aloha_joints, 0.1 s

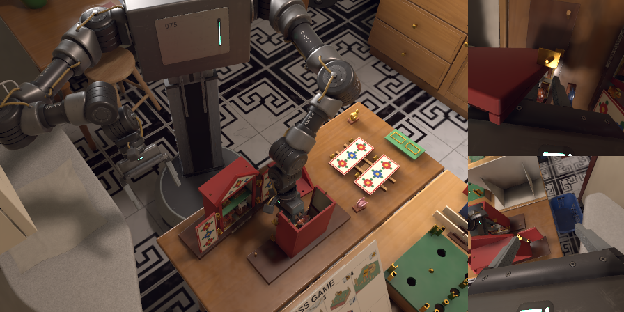R joints 86 45 -76 133 -81 -35 -28, 542 -205 341, 67 24 -71, 34 -94 0, 110. L joints 88 14 -121 82 -54 -13 -91, 614 157 104, 28 2 -96, -90 -35 -27, 25. Torso joints 822. Base. Camera 1151 -151 1314, -56 15 -82, 27 96 -1
[1.543, 0.247, -2.119, 1.427, -0.934, -0.229, -1.588, 0.22, 1.508, 0.791, -1.326, 2.330, -1.407, -0.613, -0.488, 1.00, 0.822, 0.000, 0.000, 0.000]

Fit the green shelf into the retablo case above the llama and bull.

[1.599, 0.265, -2.093, 1.505, -0.990, -0.220, -1.540, 0.22, 1.508, 0.792, -1.326, 2.331, -1.408, -0.613, -0.486, 1.00, 0.822, 0.000, 0.000, 0.000]
